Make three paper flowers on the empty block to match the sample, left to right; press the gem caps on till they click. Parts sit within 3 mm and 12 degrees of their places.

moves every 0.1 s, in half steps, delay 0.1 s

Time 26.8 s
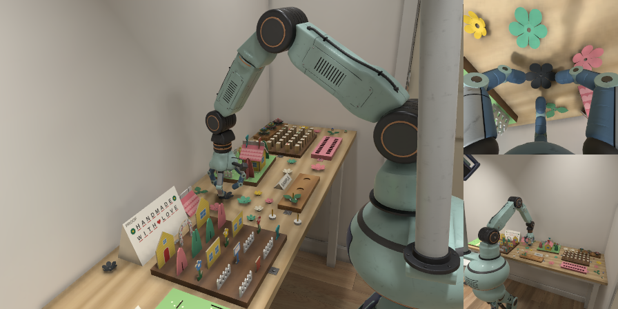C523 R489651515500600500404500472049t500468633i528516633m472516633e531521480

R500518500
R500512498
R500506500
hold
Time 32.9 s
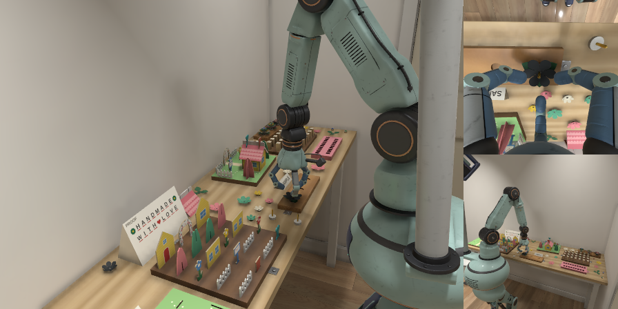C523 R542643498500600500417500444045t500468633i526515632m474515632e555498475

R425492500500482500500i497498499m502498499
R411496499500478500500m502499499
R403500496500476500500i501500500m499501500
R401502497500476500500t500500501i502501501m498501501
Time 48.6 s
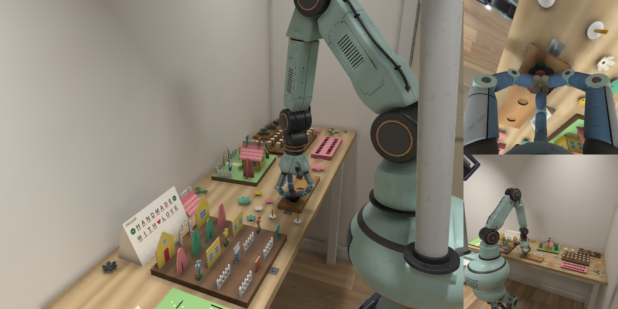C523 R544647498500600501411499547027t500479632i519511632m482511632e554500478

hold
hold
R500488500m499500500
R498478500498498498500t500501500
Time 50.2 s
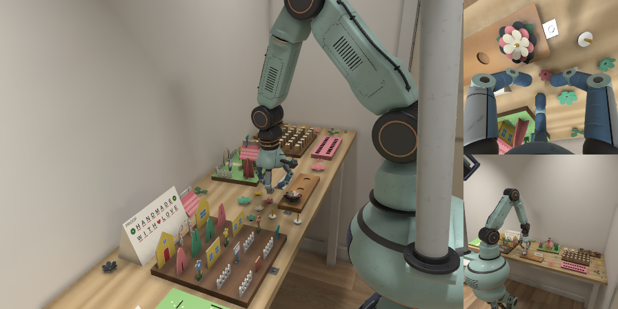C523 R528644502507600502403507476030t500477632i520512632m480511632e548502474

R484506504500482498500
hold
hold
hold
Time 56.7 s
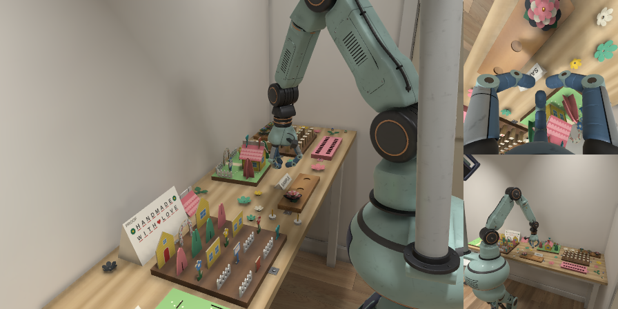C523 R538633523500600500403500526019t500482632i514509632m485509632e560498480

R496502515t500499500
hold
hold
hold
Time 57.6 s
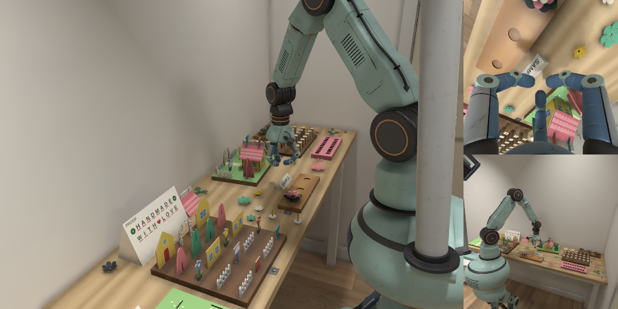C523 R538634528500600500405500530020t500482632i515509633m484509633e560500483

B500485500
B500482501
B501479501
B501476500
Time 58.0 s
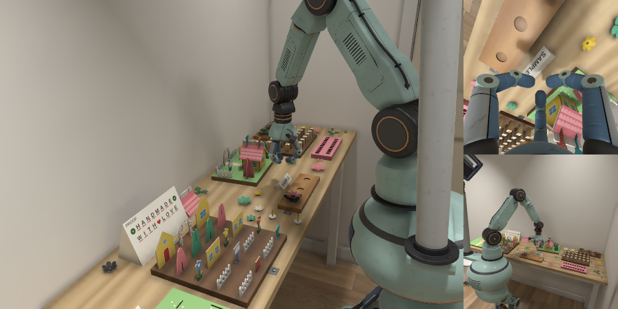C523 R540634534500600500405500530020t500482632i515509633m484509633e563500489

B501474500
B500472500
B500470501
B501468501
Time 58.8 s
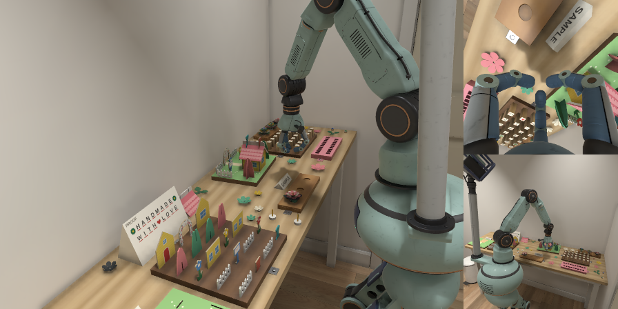C523 R551634557500600500405500530020t500482632i515509633m484509633e574500512

B501462501
B501461500
B501461500
B501461501
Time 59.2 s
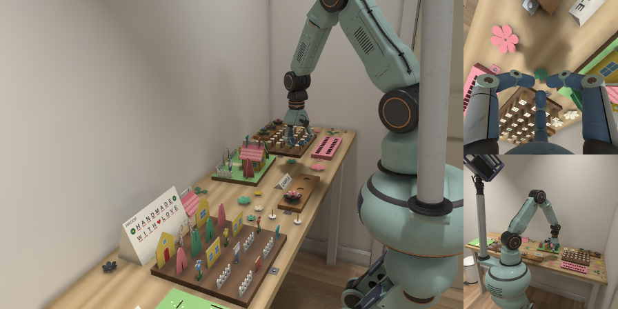C523 R559634572500600500405500530020t500482632i515509633m484509633e581500527

B501461501
B501462501
B501463500
B501463500
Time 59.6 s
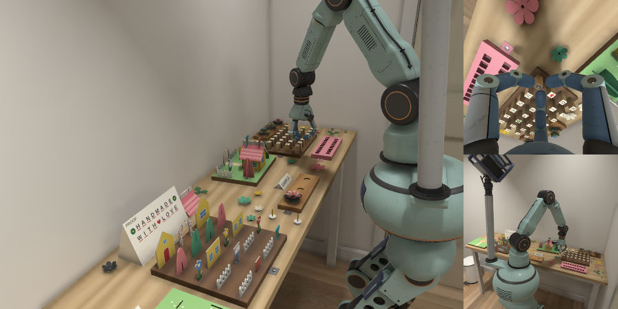C523 R566634587500600500404500530020t500482632i515509633m484509633e589500542

B500464501
B500466501
B501468500
B501470500
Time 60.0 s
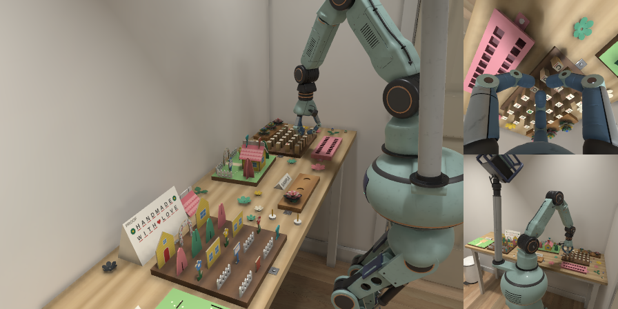C523 R573634601500600500404500529020t500482632i515509633m484509633e596500556

B501472501
B501474501
B501476500
B500479500
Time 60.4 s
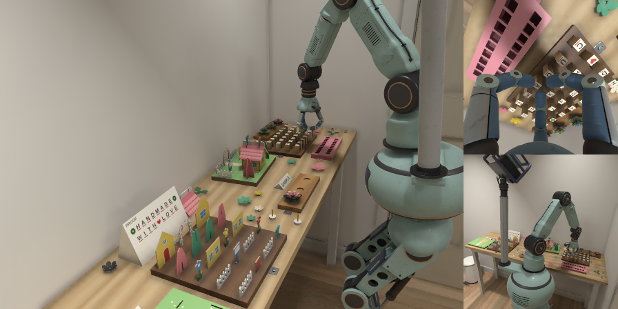C523 R578634613500600500404500529020t500482632i515509633m484509633e601500567

B500482500
R500500498 B500485500
B500487500
B500490501
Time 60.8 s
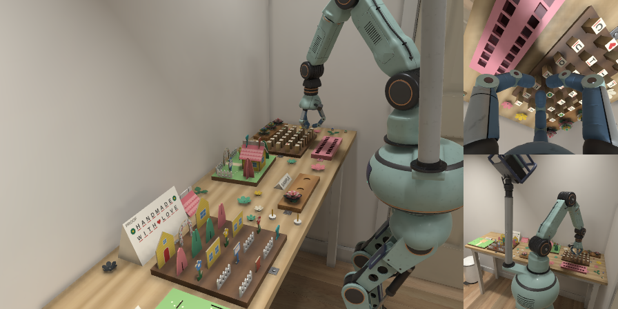C523 R582634620500600500404500529020t500482632i515509633m484509633e604500575

B501494501
B501497500
hold
hold
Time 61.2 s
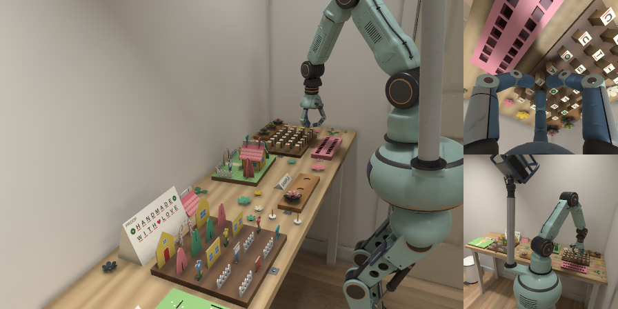C523 R583634623500600500404500529020t500482632i515509633m484509633e605500578

R500500502
R498496512500502500500
R493492527500506500500
R488490548500510500500
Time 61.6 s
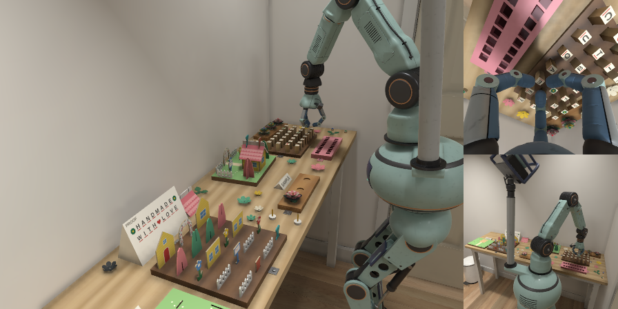C523 R583634624500600500405500530020t500482632i515509633m484509633e605500578

R482488567500512500500
R477490584500514500500
R474494594500516500500
R473504600500518500500
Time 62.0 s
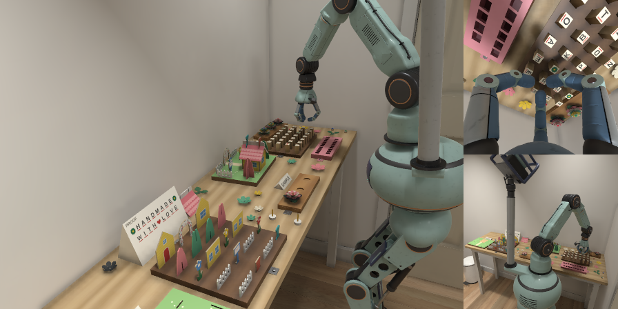C523 R579631637500600499408500538020t500482632i515509633m484509633e605505584

R473512600502518500500
R474526598502518500500
R475538590502518502500
R480546577502516502500
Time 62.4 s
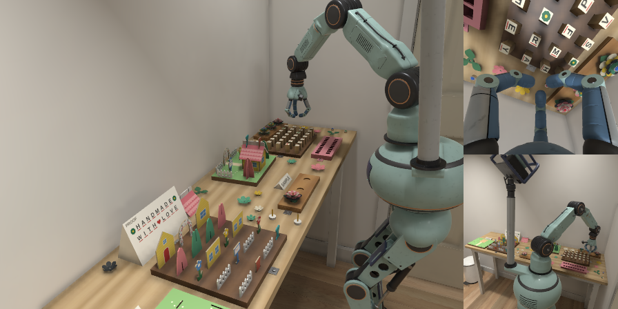C523 R573635662501600499414501552020t500482632i515509633m484509633e601524599

R484546561502514502500
R487536542502510502500
R491526525502506500500
R496514513
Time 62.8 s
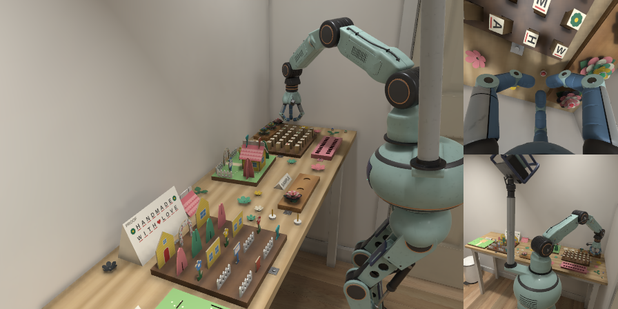C523 R570643673500600499419500559020t500482632i515509633m484509633e600536605

hold
hold
hold
R500510500
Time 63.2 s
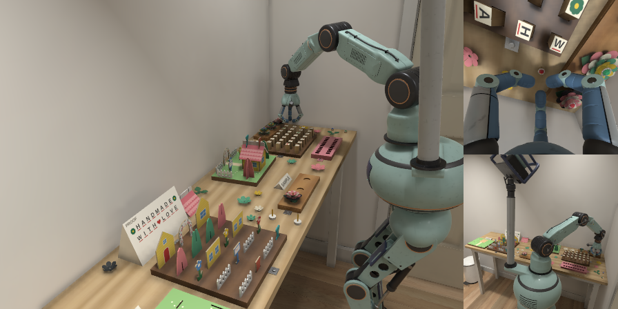C523 R569645675500600500420500560020t500482632i515509633m484509633e600538606

R500520500
R498530500
R498536500
R500534500
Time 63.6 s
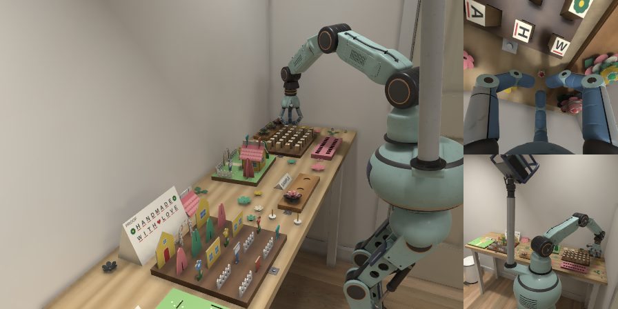C523 R569650675500600500420500560020t500482632i515509633m484509633e599542607

R500524502500500502500
R500516500
R500512500t500505500i496497500m505498500
R500508500
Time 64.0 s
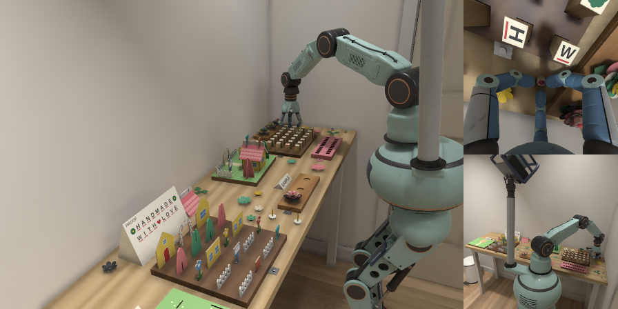C523 R569654675500600500420500560020t500482632i515509633m484509633e599544608

R500504500i495497500m505497500
R500502500t500504501i495497500m504497500
Rt500504501i495498500m504497500
Rt500502500i497499500m502499500
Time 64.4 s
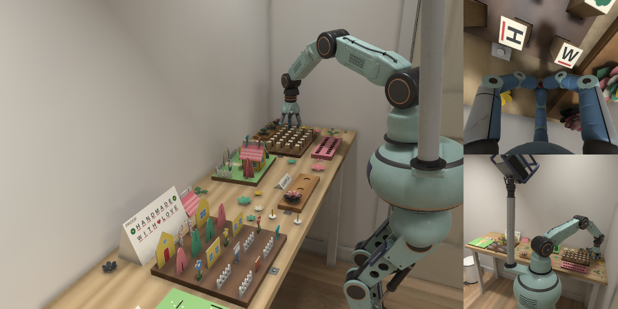C523 R569656675499600500420500560009t500487633i510506633m490506633e599545608

Rt500501498i497498497m504498497
R500500500t500502497i496497496m505497496
R500490500
R500476500
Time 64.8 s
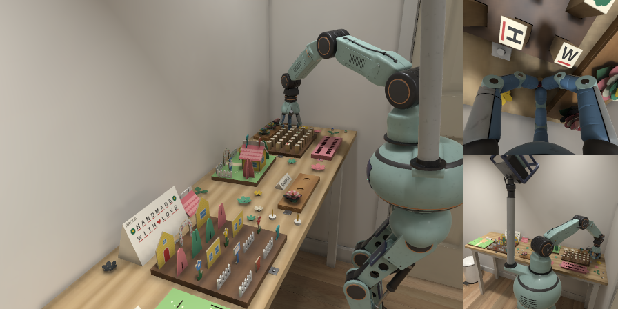C523 R569655675500600500420500560008t500487633i510505633m490506633e599545608

R500458498
R499446494
R497446478500496500500
R495452458500492500500
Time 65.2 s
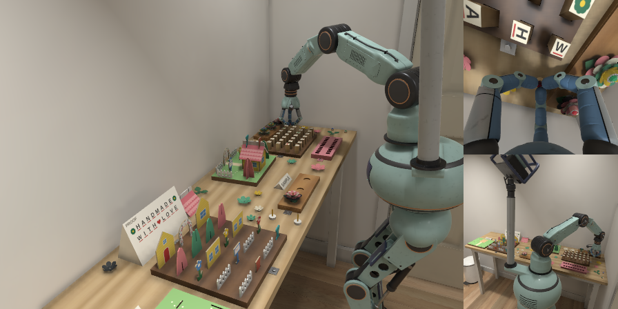C523 R569647674499600500420499560008t500487633i510505633m490506633e600539606

R489456431500490498500
R484462409500490498500
R483470397498488500500
R484478395498488500500
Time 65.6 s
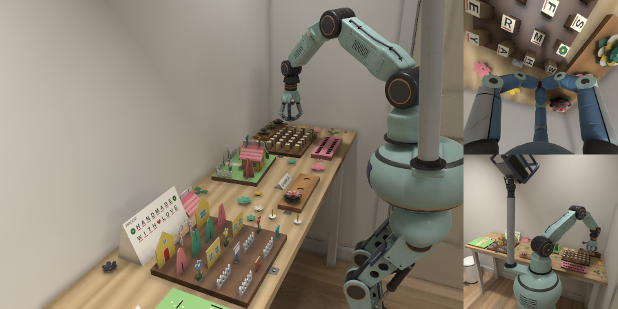C523 R567637660500600501416499554008t500487633i510505633m490506633e598523597

R484484393498488500500
R482488393498488500500
R482492393498488498500
R482494391500486498500
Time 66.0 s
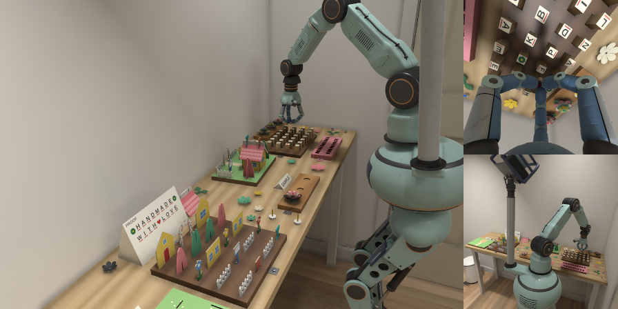C523 R563634637499600500411499546008t500487633i510505633m490506633e597510584

R482496391500486500500
R484498391498488500500
R484500391498488500500
R482500391498488500500
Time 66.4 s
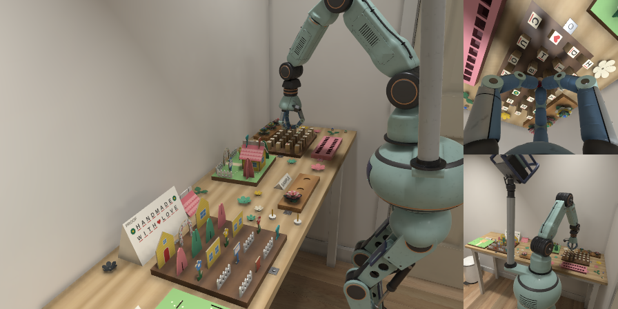C523 R558633610500600501407499536008t500487633i510505633m490506633e595501569

R482502393498488500500
R482502393498488500500
R482504393498488500500
R484504391498488500500
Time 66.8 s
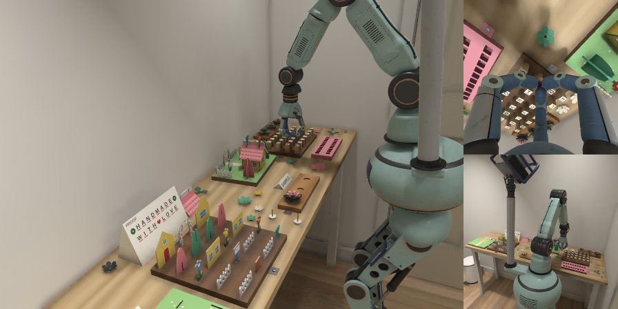C523 R555633589500600501404499528008t500487633i510505633m490506633e594497560

R484506391498488500500
R482506391498488500500
R482506393498488500500
R482508391498488500500i497497497m503497496
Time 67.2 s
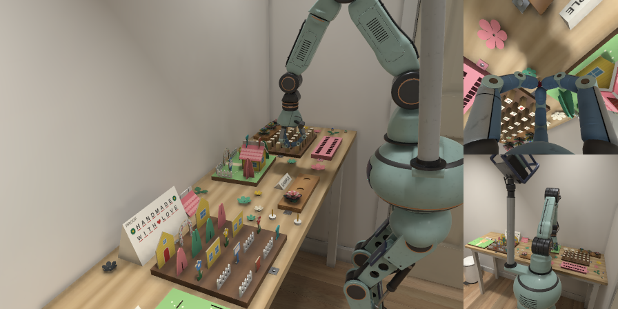C523 R551634565500600501402500519008t500487633i510505633m490506633e591495550

R482508391498488500500
R484508393498488500500
R484508391498488500500
R482510389498486500500
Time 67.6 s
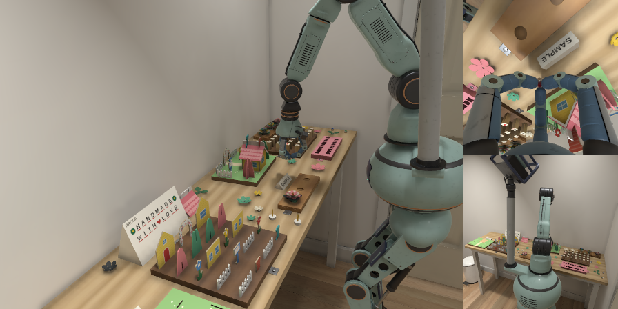C523 R547636542500600500401500510008t500486633i510505633m490506632e587496539

R482508391498486500500
R482508393498488500500
R483506403498490500500
R487506417498492500500
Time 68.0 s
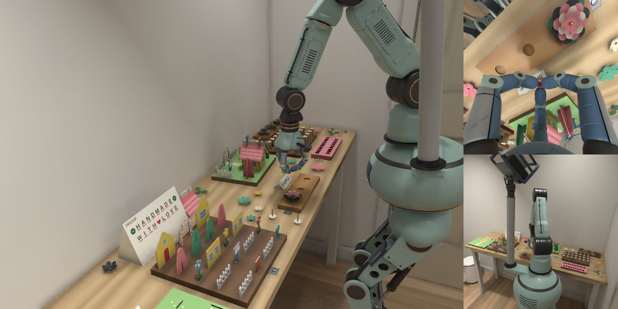C523 R543637518500600500400500500008t500486633i510505633m490505632e583498527

R490504439498492500500
R495502460
R497500480500498500500t500504497i497498498m503498499
hold
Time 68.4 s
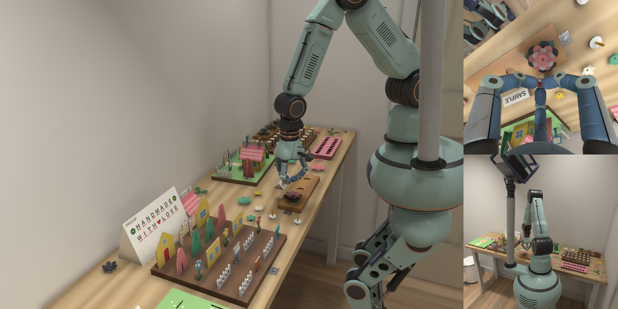C523 R541638504500600500400500495008t500486633i510505633m490505632e581500520

hold
R498500502498500500500
hold
R500500500
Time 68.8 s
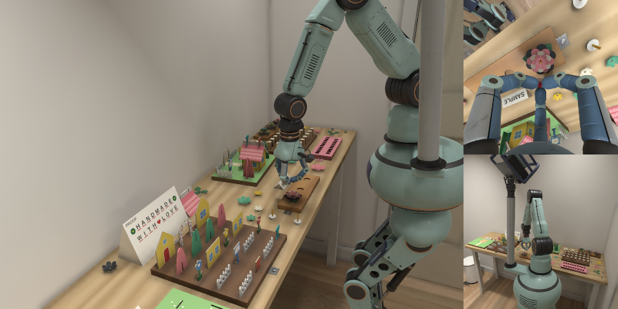C523 R541638503500600500400500495008t500487632i510505633m489506633e581500519

R502502498
R507504489
R512508480m504497497
R513516478
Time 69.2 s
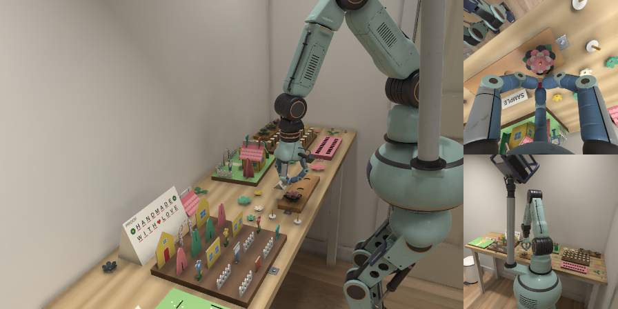C523 R541639502500600500400500495008t500487632i510505633m489506633e581500519

R512522480
R507520489
R502516498
R500514500
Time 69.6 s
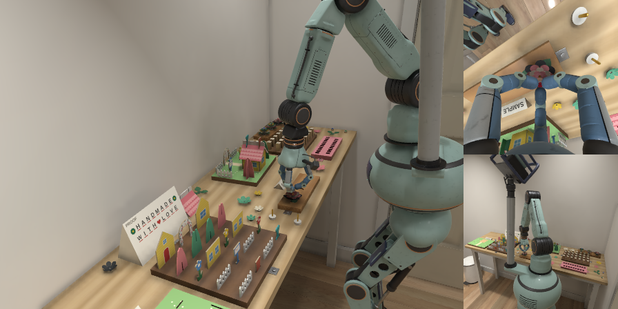C523 R544643498500600500400500495008t500487632i510505633m489506633e579502516

R500512500
R500508500
R500504500
hold
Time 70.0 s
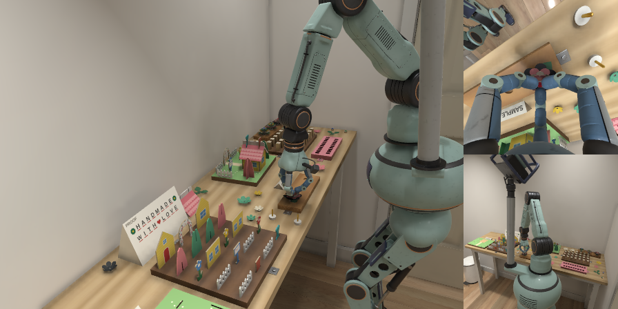C523 R544645498500600500400500495008t500487632i510505633m489506633e578504515

hold
R500504500t500508494i490495492m511493491
R500508500t500515488i480490482m520488481
R500508500t500522481i473485470m527484469
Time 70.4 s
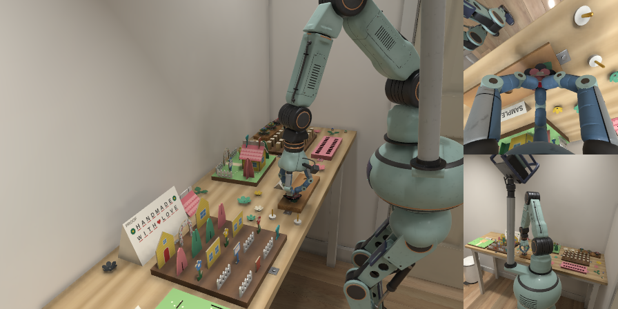C523 R543645498500600500400500495008t500487632i510505633m489506633e578504515

R500510500
R500514500
R500516500
R500518500t500521482i472485470m528484470
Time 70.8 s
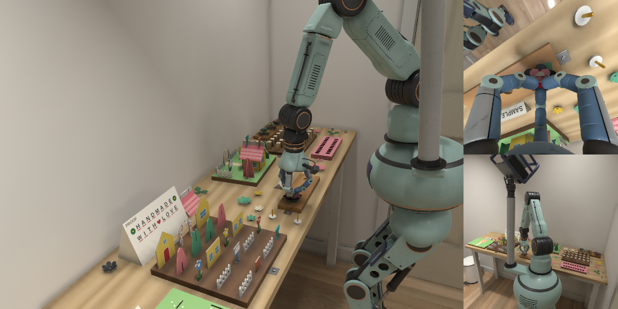C523 R544646498499600500400499495008t500487632i510505632m489506633e577504515

R500518500
R500520500
R500522500
R500526500
hold
R500526502
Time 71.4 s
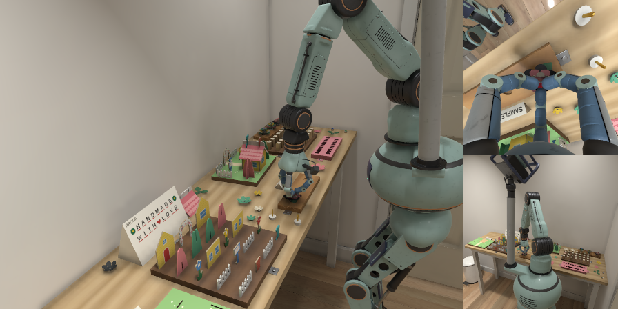C523 R544646498499600500400499495008t500487631i510505632m489506632e577505515

hold
hold
R500520500
R500512500
R500506500
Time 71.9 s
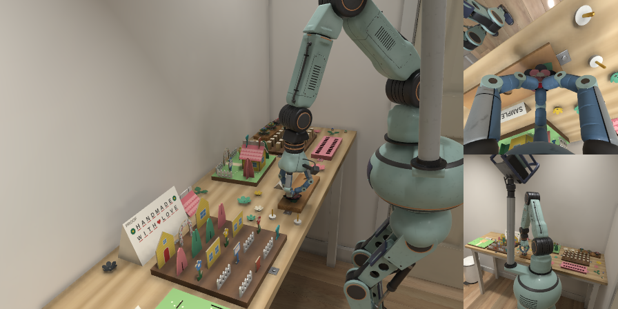C523 R544646498499600500400499495008t500487632i510505632m489506632e577505515

R500502500t500517488i477488479m523487479
R500500502t500506496i491495494m509495494
Rt500499500i501500500m499500500
Rt500496499i503502499m497502499
